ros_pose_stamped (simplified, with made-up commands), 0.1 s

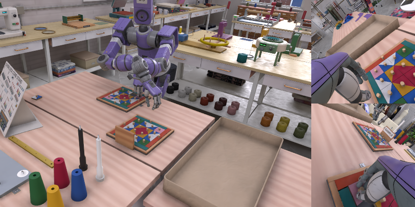R 427 173 33, 0 0 -100, 88 48 0, 8, tips 14 34 125, 25 55 126, 6 59 125, -10 41 65. L 675 387 122, 0 0 -100, -18 -98 0, 23, tips 15 -27 124, 23 -66 126, 7 -66 125, -10 -40 66. Base. Camera 1781 923 777, -81 -37 -46, -45 89 7
right_pose: {position: {x: 0.4267, y: 0.1731, z: 0.0329}, orientation: {x: -0.511, y: -0.859, z: 0.000, w: 0.000}}
right_gripper: {position: 0.0080}
right_thumb: {thumb_x: 0.0143, thumb_y: 0.0339, thumb_z: 0.1249}
right_index: {index_x: 0.0247, index_y: 0.0552, index_z: 0.1258}
right_middle: {middle_x: 0.0064, middle_y: 0.0585, middle_z: 0.1247}
right_ring: {ring_x: -0.0104, ring_y: 0.0405, ring_z: 0.0645}
left_pose: {position: {x: 0.6747, y: 0.3873, z: 0.1215}, orientation: {x: -0.996, y: 0.088, z: 0.002, w: 0.000}}
left_gripper: {position: 0.0233}
left_thumb: {thumb_x: 0.0146, thumb_y: -0.0275, thumb_z: 0.1243}
left_index: {index_x: 0.0233, index_y: -0.0659, index_z: 0.1258}
left_middle: {middle_x: 0.0067, middle_y: -0.0656, middle_z: 0.1253}
left_ring: {ring_x: -0.0098, ring_y: -0.0403, ring_z: 0.0657}
base: {forward: 0.0000, left: 0.0000, turn_left: 0.000}

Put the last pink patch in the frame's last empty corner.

right_pose: {position: {x: 0.4267, y: 0.1731, z: 0.0397}, orientation: {x: -0.511, y: -0.859, z: 0.000, w: 0.000}}
right_gripper: {position: 0.0195}
right_thumb: {thumb_x: 0.0148, thumb_y: 0.0278, thumb_z: 0.1249}
right_index: {index_x: 0.0246, index_y: 0.0641, index_z: 0.1258}
right_middle: {middle_x: 0.0064, middle_y: 0.0655, middle_z: 0.1252}
right_ring: {ring_x: -0.0104, ring_y: 0.0406, ring_z: 0.0644}
left_pose: {position: {x: 0.6745, y: 0.3872, z: 0.1218}, orientation: {x: -0.996, y: 0.088, z: 0.002, w: 0.000}}
left_thumb: {thumb_x: 0.0147, thumb_y: -0.0267, thumb_z: 0.1243}
left_index: {index_x: 0.0233, index_y: -0.0654, index_z: 0.1258}
left_middle: {middle_x: 0.0068, middle_y: -0.0649, middle_z: 0.1253}
left_ring: {ring_x: -0.0098, ring_y: -0.0403, ring_z: 0.0656}
